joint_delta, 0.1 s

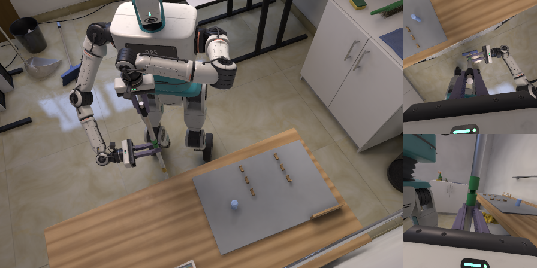R joints 36 25 -68 57 -34 79 -119, 363 9 52, -35 94 0, 94 35 0, 21. L joints 114 13 -81 95 114 -102 -79, 368 1 373, 0 0 -100, 25 -97 0, 23. Torso joints 373. Base. Camera 985 326 1309, -49 -8 -87, -12 99 -3

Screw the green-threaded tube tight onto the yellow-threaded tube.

R500502500503500499501479 L504499497501501502205477 B500500500
